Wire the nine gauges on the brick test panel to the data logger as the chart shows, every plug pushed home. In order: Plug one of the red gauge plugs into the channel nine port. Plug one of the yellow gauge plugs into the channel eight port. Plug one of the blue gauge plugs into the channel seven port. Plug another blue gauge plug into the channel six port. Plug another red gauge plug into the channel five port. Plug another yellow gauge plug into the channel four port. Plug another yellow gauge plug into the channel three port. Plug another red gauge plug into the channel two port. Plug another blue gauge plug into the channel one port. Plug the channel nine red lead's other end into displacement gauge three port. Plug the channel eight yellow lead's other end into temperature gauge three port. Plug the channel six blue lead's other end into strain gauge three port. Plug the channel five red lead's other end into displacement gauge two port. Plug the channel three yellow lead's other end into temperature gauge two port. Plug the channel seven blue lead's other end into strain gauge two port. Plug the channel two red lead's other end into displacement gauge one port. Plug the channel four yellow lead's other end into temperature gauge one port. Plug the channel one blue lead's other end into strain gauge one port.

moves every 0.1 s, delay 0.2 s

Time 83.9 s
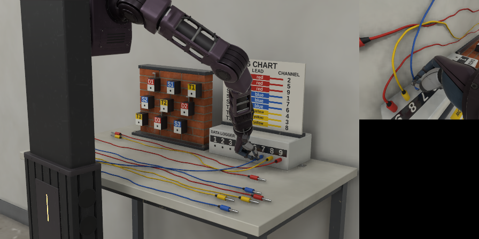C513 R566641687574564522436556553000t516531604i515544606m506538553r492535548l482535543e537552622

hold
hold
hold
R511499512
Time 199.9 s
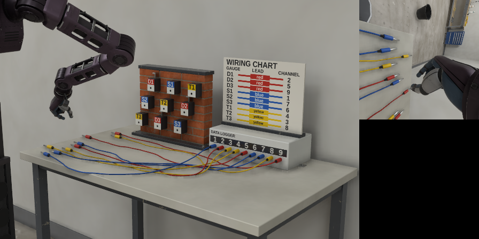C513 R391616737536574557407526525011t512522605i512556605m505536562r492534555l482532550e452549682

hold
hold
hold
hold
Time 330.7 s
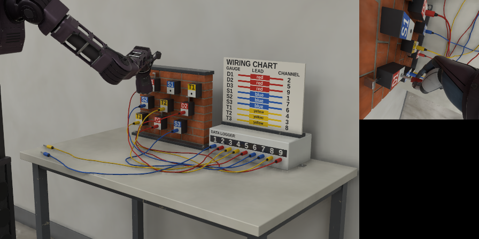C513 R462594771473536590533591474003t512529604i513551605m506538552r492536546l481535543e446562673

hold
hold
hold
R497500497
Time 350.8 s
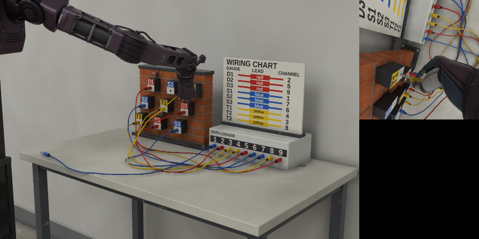C513 R504594736473536589533591474003t514528604i513550605m506538553r491537547l481535542e462543654

R501499503
hold
hold
hold
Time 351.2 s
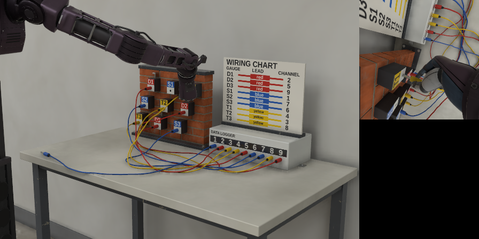C513 R505595738473536589533591474003t514529604i513550605m506538553r491537547l481535542e462543656

R500499501t501510496i502489496
R502499503t501511496
R503499506t501512496i502488496
R503499507
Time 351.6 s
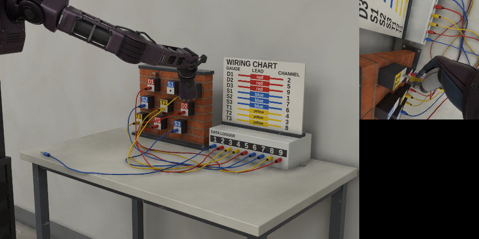C513 R505594738473536589533591474003t514529604i513550605m506538553r491537547l481535542e462543657

R503499507t503514496i503485495
R504499507t504517494i503482493
R502499506t504519493i504480491
Rt504521491i504478490
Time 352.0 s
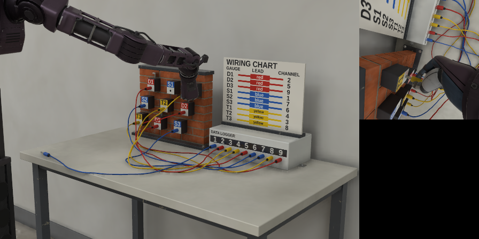C513 R507594739473536589533591474002t513529604i513551605m506538553r491537547l481535542e461544661

Rt505524489i505476488
Rt505525489i505475488
hold
R500499501t502513496i502487495
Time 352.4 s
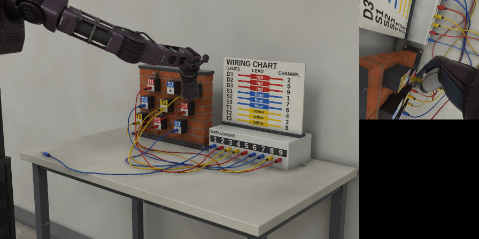C513 R507594740473536589533591473001t513530604i513550605m506538553r491537547l481535542e461544662

R498499499t500500499i500499500
R497500499t500498500i500502500
Rt500496500i500504500
R498499499
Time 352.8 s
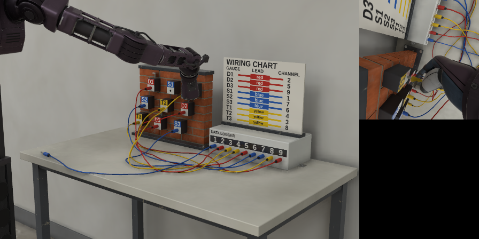C513 R507594740473536589533591473004t512528604i513551606m506538553r491537547l481535542e461544662

hold
R497500497500501499500m500499503r500499503l500499503
R493501493501503499500t500499500m500498504l500499502
R490502489501504499500m500500504r501497504l501498505
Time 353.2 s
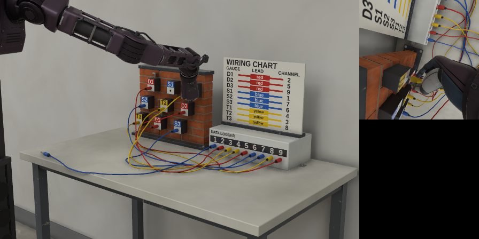C513 R507594740473536589533591474008t512525604i513555605m506538553r491537547l481535542e461544661

R489501487502505499500t500499500m500500503r500499504l501499502
R490501490r500500503
Rm500500502r500500503l500500501
Rl500500502
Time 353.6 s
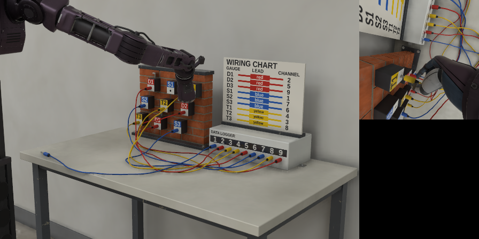C513 R504595736479535591533591473009t512524604i513555605m506537558r492534552l482533547e462544653

Rm500500502r500500502
Rt500504500i500495500m499500504r500500502l501500503
R498499500
Rt500504500i500494500
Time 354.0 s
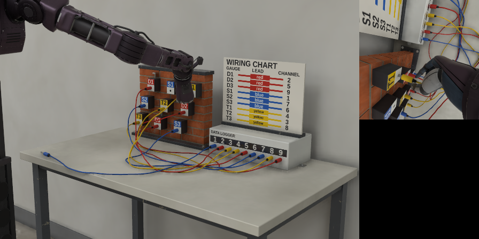C513 R503596735479535591533591473009t512524604i513555605m506536560r492534554l482533548e462543650

Rt500504500i500494500
Ri501494500
Rt500499500i501494499
Rt501503499m500500499
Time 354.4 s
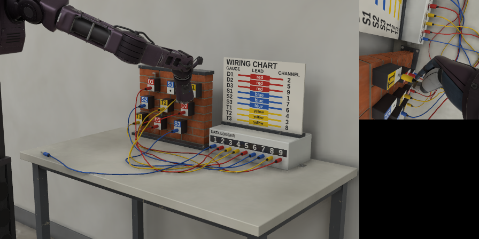C513 R503595735479534591533591473001t512529604i513548606m505536563r492534556l482533550e462543650

Rt501511497i502490496m500500498r500500498l500500498
Rt501513497i502489496m501500497
Rr500500497
Rt501512496i501488495m500500497l501500498
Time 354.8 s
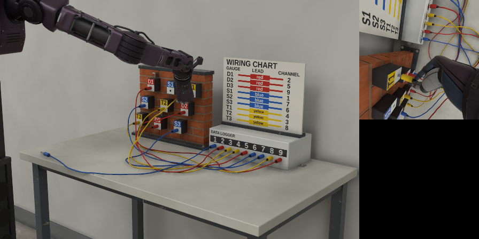C513 R503596735479535591533591473000t513530604i514544605m505537561r492534555l482533549e462543650

Rt501512496i502487495r500500498
Rt501513496m500500497r500500498l501500498
Rt501513495i502486494r500500498l500500498
R500499502t501515494i501484493m500500497r500500498l500500498
R502499505t501517494i502483493r500500498l500500498
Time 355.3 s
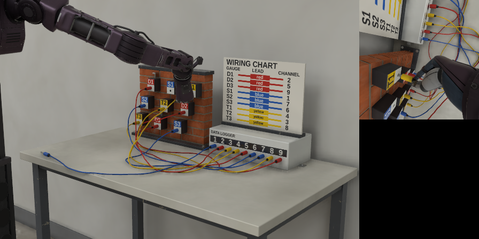C513 R503595735479535591533591473000t513530605i516545606m505537557r492534552l483533547e462543650

R503499507i503483493m500500498r500500498
R505498509t503519493i503481491m500501498r500501498l500501498
R507499510t504520492i503479490
R507499512
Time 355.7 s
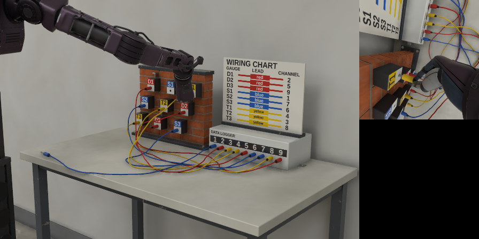C513 R504595736478535591533591473000t510531604i514545606m505537555r492534549l482533544e462544652

R507499513r500501499l500501499
R508499515
R509500516
hold
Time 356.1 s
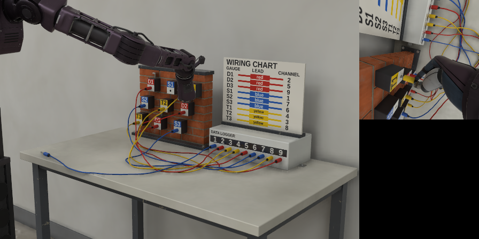C513 R505595737478535591533591473000t508531604i514545606m505538553r492535548l482535543e462544655

hold
hold
hold
R499499503r499501500
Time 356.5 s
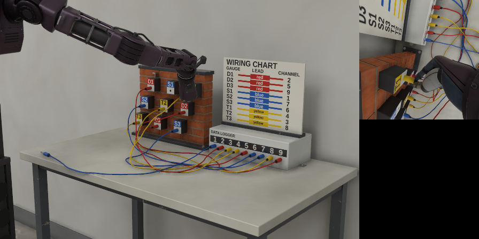C513 R506595738478535591533591473000t508530604i514544606m505538553r492535547l482535543e461545658

R497499498t506514495i502487494m500500501r499500501l500500501
R497500498t505502499i500501499m500499506r500499503l501499504
Rt504494500i499511500m500499507r500499505l501498506
Rt504493500i499513500m500500504r500499504
Rt503493500i499512500m500500502l500499503
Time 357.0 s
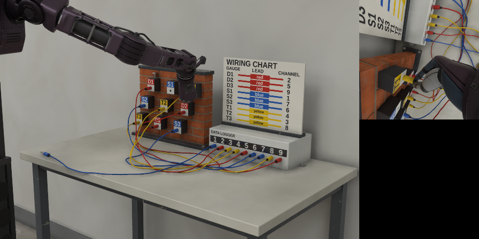C513 R506595738479535591533591473000t510529604i514544605m505537555r491535549l482535544e462544655

Rt500497500i499505500m500500502r500500502
Rm500500503l500500502
Ri500499500m500500502r500500502
R499498498l500500501
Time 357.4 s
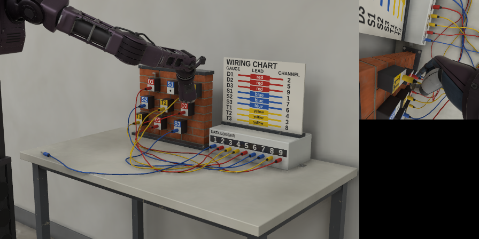C513 R506595738479535591533591473012t513522604i513557605m505537561r491534553l482533549e462544655

R499497494
R501495490
R501494486
R498494482
R491495478
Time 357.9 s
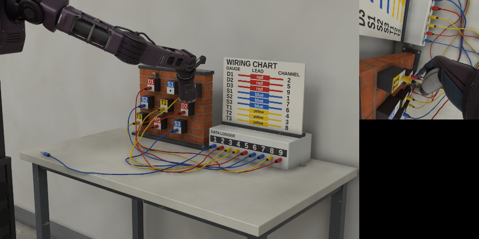C513 R506595736479535591533591473011t513522604i513556605m505537562r491534555l482533550e462544653

R480497477500497497500
R466501478500491491500e503472462
R453505481500486486500
R442509484500484485500
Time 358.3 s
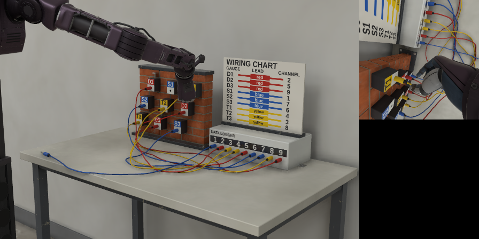C513 R504593728479535591534590473011t513522604i513556605m505537562r491534555l482533550e463539643

R435512487500483485500
R432514489500483486500e499486487
R431516492500483486500e494505485
R431516494501483486500e485529479
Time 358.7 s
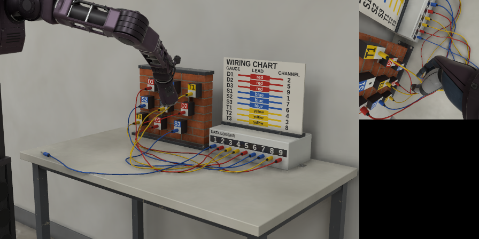C513 R484596721469540586555581482011t513522604i513556605m505537562r491534555l482533550e465526632

R434516494501483485500e474547472
R436516494501484484500e467554473
R436518495501484484500e465551479
R436519497501484484500e466545487
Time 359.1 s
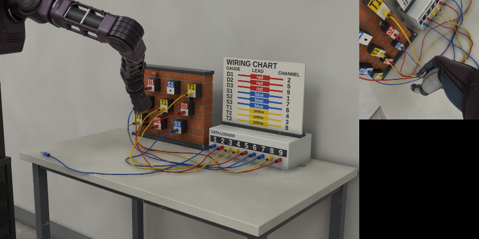C513 R458603717458546579572570497011t513522604i513556605m505537562r491534555l482533550e460535624

R435520498500484485500
R435521498500484485500
R435521499500484485500
R435523499500484485500e461534499
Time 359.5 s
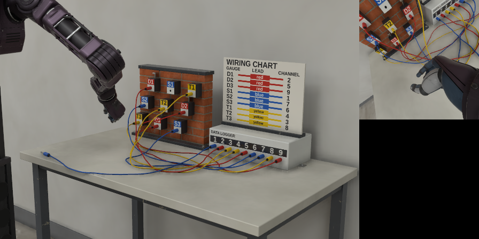C513 R433610714454555570584553515011t513522604i513556605m505537562r491534555l482533550e446554618

R435524500500483485500e461531502
R437526500500483485500e460528503
R441527500500484485500e460525504
R447526500501484485500e465521505
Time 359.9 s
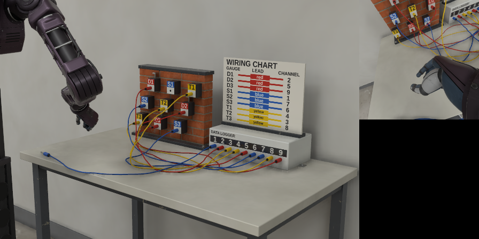C513 R409619713452564560588535533011t513522604i513556605m505537562r491534555l482533550e431568617

R456525501501484485500e473516507
R465524501500483485500
R476521501500484484500
R486517501500484485500
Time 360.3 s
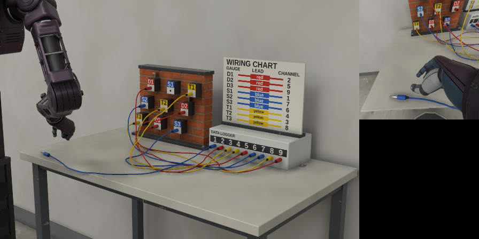C513 R388629712454573551584517552011t513522604i513556605m505537562r491534555l482533550e417576619

R493512501500487488500
hold
R499502501
hold
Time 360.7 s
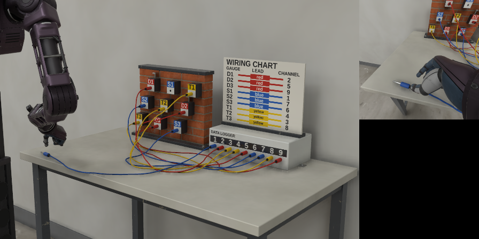C513 R381637712459581542573501568011t513522604i513556605m505537562r491534555l482533550e414579622

hold
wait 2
R500501501
R501501501
hold
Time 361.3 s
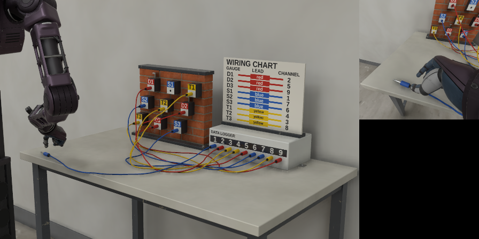C513 R381637712460582541572500570011t513522604i513556605m505537562r491534555l482533550e414579622

hold
hold
R491508510
R483517518
R481521519
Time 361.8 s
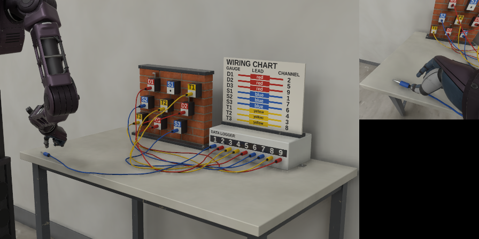C513 R382637712460582541572500570011t513522604i513556605m505537562r491534555l482533550e414579622

R487520513
R494517507e492505512
R497513503
R499508501
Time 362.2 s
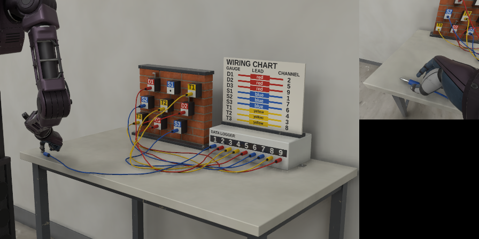C513 R376644718460582541572500570011t513522604i513556605m505537562r491534555l482533550e407583628

hold
R499501501499500499500
Rt499504500i500496500
Rt499504500
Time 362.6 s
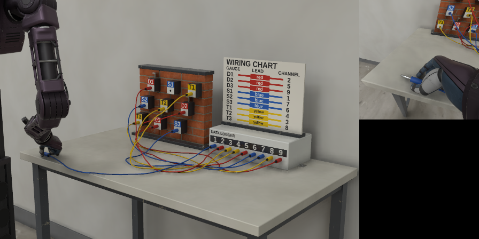C513 R375648718460582542572500570011t513522604i513556605m505537562r491534555l482533550e405584630

Rt499504500i500496500
Rt499505500i500495500
hold
Rt499505500i501495500
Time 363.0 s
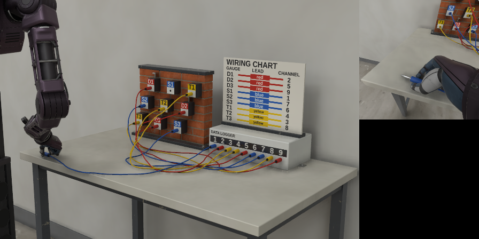C513 R375648718460582541572500570007t514525605i513553605m505537562r491534555l482533550e405584630

Rt499503499i500496499
Rt500509497i502492497m500500498r500500499l500500498
Rt500513495i502487495m500500497r500500498l501500498
Rt500514495
